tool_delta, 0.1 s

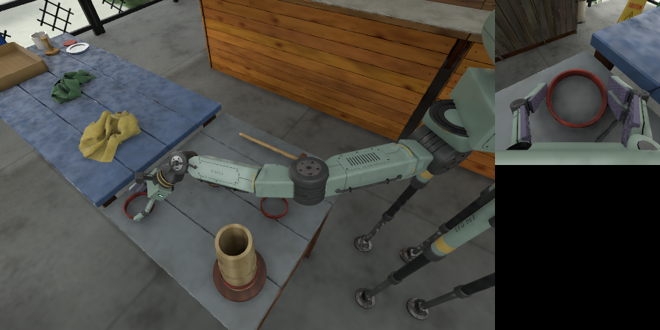R -396 713 427, -76 62 -19, -29 -6 96, 98. Base. Camera 736, -3 77 63, 100 4 0

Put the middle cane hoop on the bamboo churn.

R516496482501500499493 B500500500
